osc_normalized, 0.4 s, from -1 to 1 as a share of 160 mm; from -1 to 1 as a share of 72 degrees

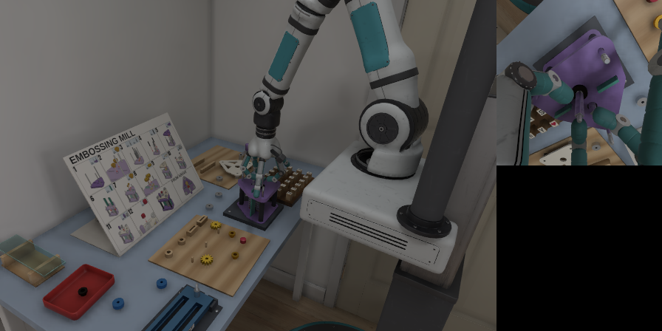R 407 -51 135, -1 0 -100, 100 9 -1, 30, tips 0 -23 133, 111 -36 131, 13 19 133, -13 18 133, -113 -36 129. Base. Camera -65 792 686, 47 -75 -46, -83 -55 5

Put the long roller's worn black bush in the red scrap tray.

[-0.003, -0.002, -0.155, 0.002, -0.003, 0.000, 0.62, 0.000, 0.000, 0.000, 0.000, 0.000, 0.000, 0.000, 0.000, 0.000, 0.000, 0.000, 0.000, 0.000, 0.000, 0.000, 0.000, 0.000, 0.000]
